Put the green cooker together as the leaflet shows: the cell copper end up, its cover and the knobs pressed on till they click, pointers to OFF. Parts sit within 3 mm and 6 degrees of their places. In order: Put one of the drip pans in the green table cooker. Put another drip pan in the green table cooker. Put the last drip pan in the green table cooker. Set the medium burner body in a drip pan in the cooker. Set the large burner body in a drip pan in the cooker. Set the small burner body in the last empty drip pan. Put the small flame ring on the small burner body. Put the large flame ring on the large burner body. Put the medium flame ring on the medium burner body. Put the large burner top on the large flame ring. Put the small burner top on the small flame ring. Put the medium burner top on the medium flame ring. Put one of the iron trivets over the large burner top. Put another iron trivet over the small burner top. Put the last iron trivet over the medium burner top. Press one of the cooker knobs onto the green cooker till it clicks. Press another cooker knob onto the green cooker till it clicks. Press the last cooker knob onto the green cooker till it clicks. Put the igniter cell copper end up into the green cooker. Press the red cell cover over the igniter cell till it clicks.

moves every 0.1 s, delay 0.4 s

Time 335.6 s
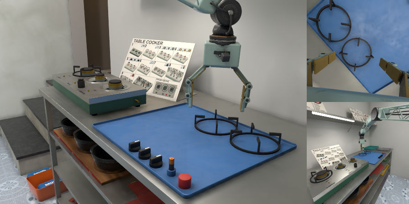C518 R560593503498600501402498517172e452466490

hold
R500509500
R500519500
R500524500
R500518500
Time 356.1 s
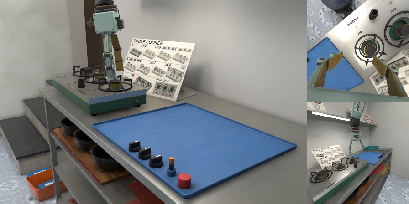C518 R462567553512599499511499599119e388389521

R513510447498487502463
R514510446498486502500
R514509446498486502500
R514510446498487502500
R513510447497487501500
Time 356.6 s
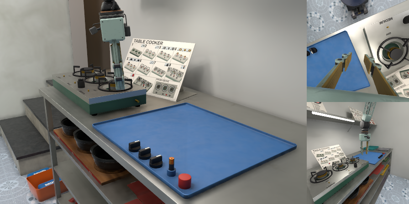C518 R470573522507600503486498599040e399392500

R514510446497488501500
R513509447497488501500
R513510446498489501500
R513510446498490501500
R514512447497492501500
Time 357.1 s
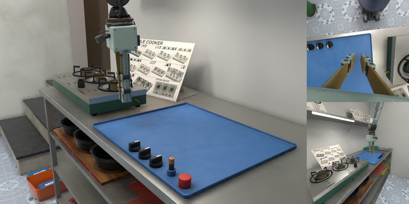C518 R477577496503600503464498593024e406396486

R513517452497494500500
R510520460497496499500
R506522475498498499500
R504519489498499499500
R501511497
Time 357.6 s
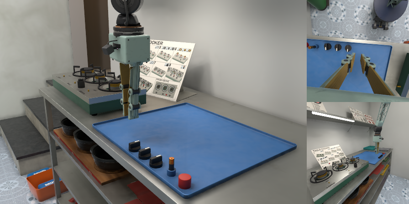C518 R484583468499600502446498584024e414403469

hold
hold
hold
R501507501
R500514501
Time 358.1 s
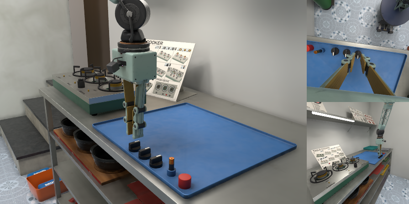C518 R487592456499600501443499582024e420411462

R500518501
R499516501
R500514500
R500513500
R500508500
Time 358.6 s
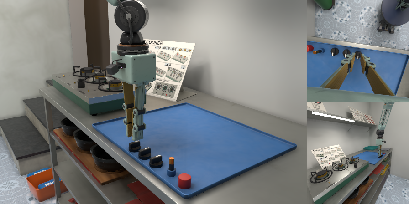C518 R487596456500600500443500582024e423413463

hold
R500500500500499500490
R500500500500499500476
R500500500500500500500
hold
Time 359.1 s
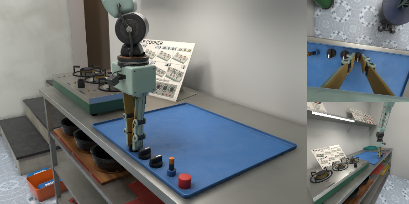C518 R487602456500600500443500582024e425417462

hold
hold
hold
hold
R499489502
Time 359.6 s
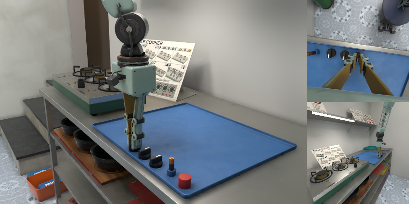C518 R487602456500600500442500582012e425417463

R497478506
R489470518
R481471531
R475474542
R472477546
R471483548
R470485548
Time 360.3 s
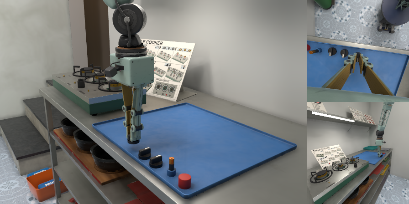C518 R484593461501600500443500582012e418407467

R470487549
R471489549502501502500
R471490550
R470491549
R470491550
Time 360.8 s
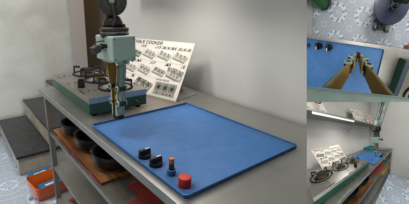C518 R471583483501600499443502582012e408397481

R470491550
R469491550
R470491550
R470491550
R470492550
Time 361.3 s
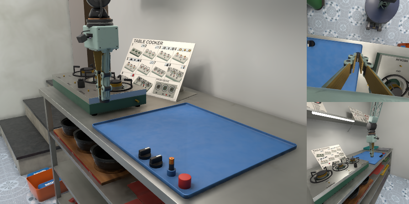C518 R453577512501600499443502582012e395389500

R470491550502501502500
R470491550
R470492550
R470492550
R470491550
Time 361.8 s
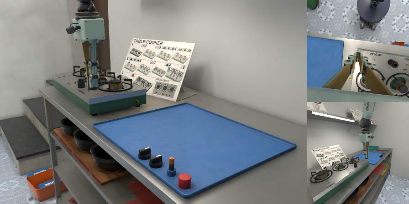C518 R439573535501600499443502582012e385385513

R470491550
R470492551
R470492551502501501500
R470492551
R470492551
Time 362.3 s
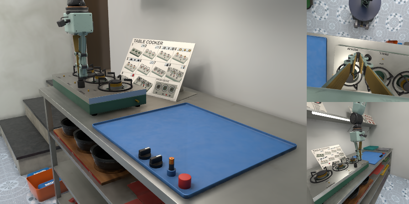C518 R421567563501600499444501583012e370381530

R470494551
R470496551
R470500551
R470503551
R470508551
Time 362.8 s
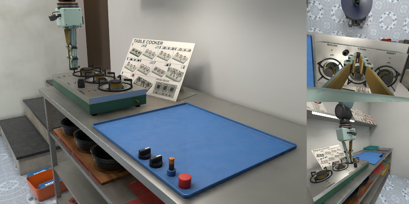C518 R407563587502600499445502583012e360381540

R472515548
R478525538
R484531526
R492528514
R498521505502501501500
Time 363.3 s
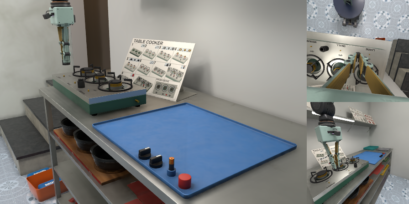C518 R390564615501600499445502583012e349387558

R501511500
hold
hold
hold
R501505501500499500500
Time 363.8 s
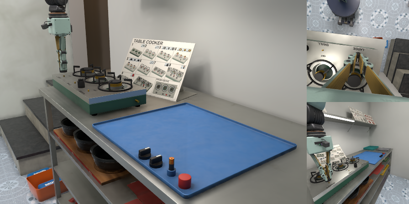C518 R384576625500600499445501584012e350394567

R501509500
R501511500
R500509500
R501509500
R501511500
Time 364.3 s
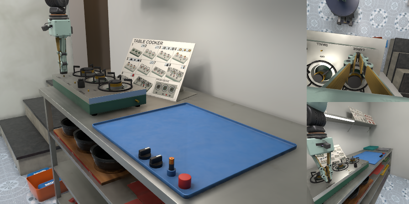C518 R384578625500600500445500583012e352395568

R501511500
R501510500
hold
hold
R501505500
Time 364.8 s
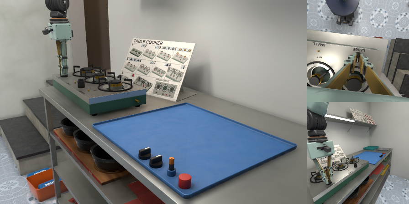C518 R384581625500600500445500583012e353397570

R501501499
R501498499
R502497500
R501496500
hold
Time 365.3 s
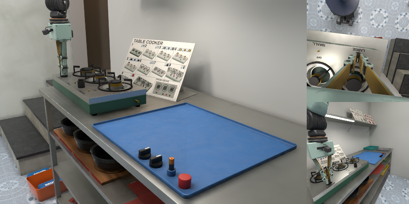C518 R384581625500600500445499583012e353397570

hold
R502498500
R502500500500500500512
hold
R501500499
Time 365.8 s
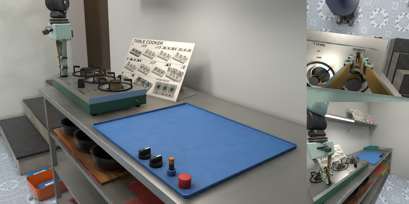C518 R384581625500600500445499583012e353397570

hold
hold
hold
R500490500
R501480498
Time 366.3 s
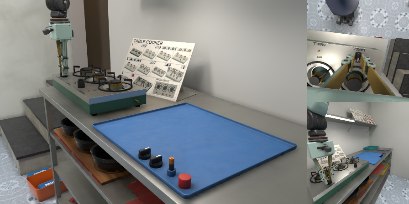C518 R384581625500600501445499583024e353397570

R508471486
R517472473
R524479460
R528487454
R530494452
R530498450
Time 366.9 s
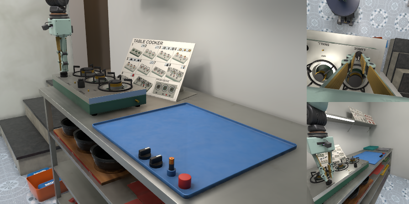C518 R385574623500600501445500583024e351392565

R530500451
R530502451
R530503450
R530504450498499499500
R530504450
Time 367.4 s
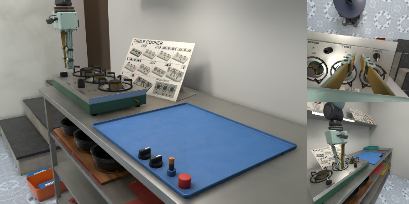C518 R400568599499600502445498583024e359385548

R530504450
R531504451
R530505450
R530505450
R530505450
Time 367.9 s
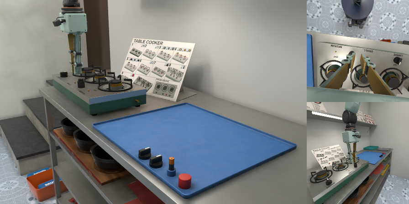C518 R417569571499600502444497583024e372383530

R530505451
R530505450
R530505450
R531505450
R531505450498499498500
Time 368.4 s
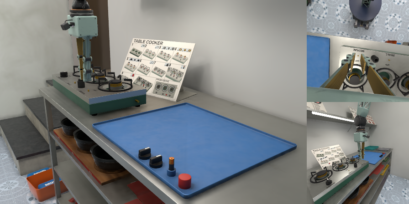C518 R433571545499600502444497583024e383384516

R530505450
R530505450
R531505450497500499500
R531505450
R531505451
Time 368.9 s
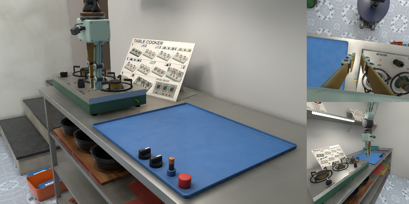C518 R449573520499600502443497582024e393387500

R530505450
R531505450
R531506450
R531508451
R530509451
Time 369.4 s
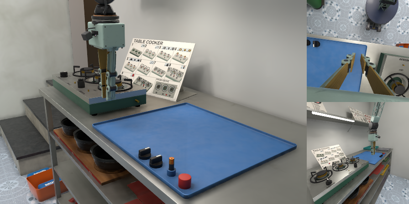C518 R463575497499600502443498582024e401391487

R530510451
R530512451
R530515452
R527520456498499498500
R523525463
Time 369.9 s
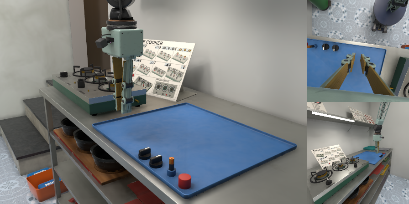C518 R480579468499600502443498582024e412401468

R516524476
R509520487
R503512496
hold
R500501501499500499500
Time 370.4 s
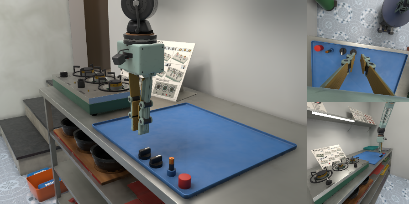C518 R493587448499600501442498581024e420411457

hold
R501501500
R500507501
R500513501
R500517501
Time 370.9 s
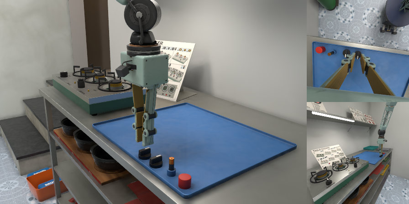C518 R495592444500600500442500582024e423415455

R500516500
R501514500
R500512500
R500507500
hold
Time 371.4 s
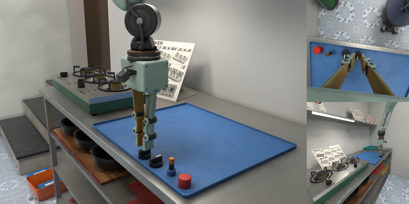C518 R495597445500600500442500582024e425418455

R500500500500500500490
R500500500500500500476
hold
hold
hold
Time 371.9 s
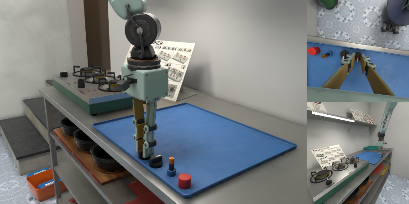C518 R495602445500600500442500582024e428421455

hold
R499490502
R497480505
R489471517
R482471529
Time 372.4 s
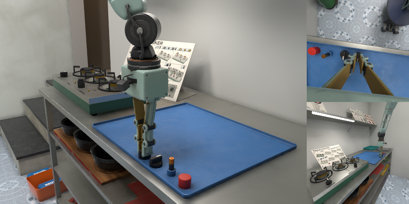C518 R495602445500600500442500582012e428421455

R476474539
R474479544
R473484546501500502500
R472486547
R471487547
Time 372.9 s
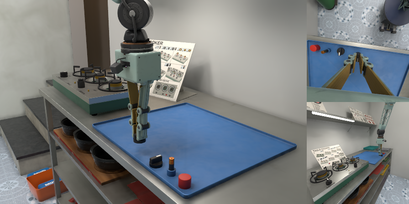C518 R489589456502600499442501582012e418408463

R471489548
R471490548
R471492549501501502500
R471492549
R472492549
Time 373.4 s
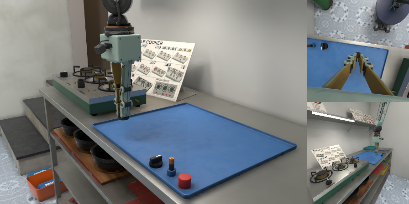C518 R475582477501600499442502582012e410399475

R471492548502500502500
R471492548
R470492548
R471492549
R471492549
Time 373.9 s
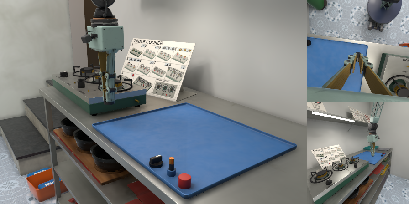C518 R459577505501600498443502582012e398391495

R472492549502501501500
R472493549
R471492549
R471493549
R471493549
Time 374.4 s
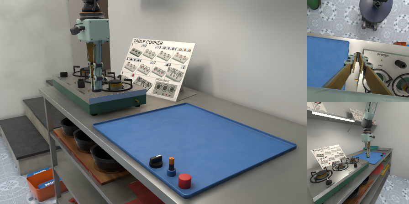C518 R443572530501600499444502583012e387385510

R471494549502500502500
R471495549
R471497549
R471498549
R471501550
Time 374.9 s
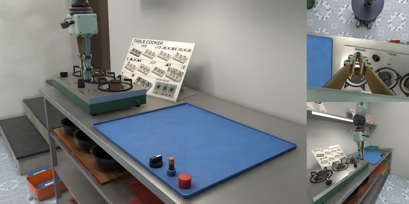C518 R429569553502600499444502583012e378383521

R472506549
R477514541
R482520530
R490521517
R496517507502501501500
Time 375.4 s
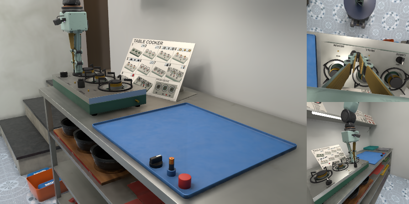C518 R414568578501600499445502583012e367383535

R500510501
hold
hold
R501505500
R501509500
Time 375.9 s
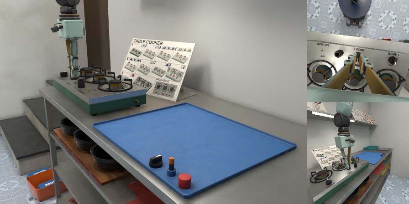C518 R407577589500600500445500584012e368389547

R501511500
R500509500
R500509500
R500509500
R500509500
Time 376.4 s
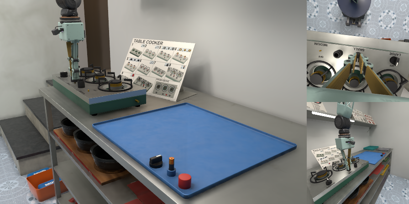C518 R408580589500600500445500584012e369391549

R501511500
hold
hold
R501506500
R500501500
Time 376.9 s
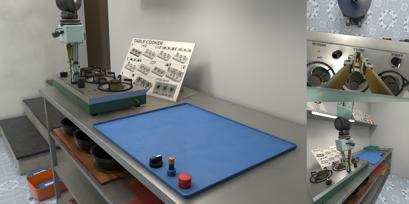C518 R408581589499600501445499584012e371392550

R501499500
R501497500
hold
hold
R501498500
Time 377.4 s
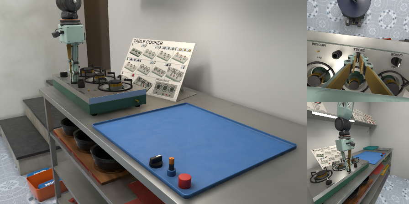C518 R408581589500600500445500584012e370392550

R501500500500500499512
hold
hold
hold
hold
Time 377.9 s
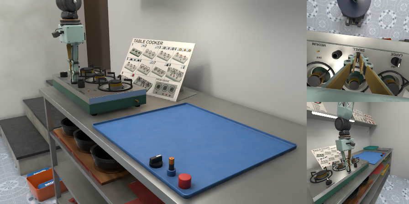C518 R408581589500600500445500584012e370392550

hold
R499491500
R501480498
R507472487
R516474474
R523481462500499501500
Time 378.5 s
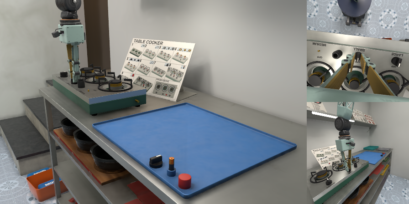C518 R408581589500600500445500584024e370392550

R527489455
R529496452
R529499452
R529502452
R530504451
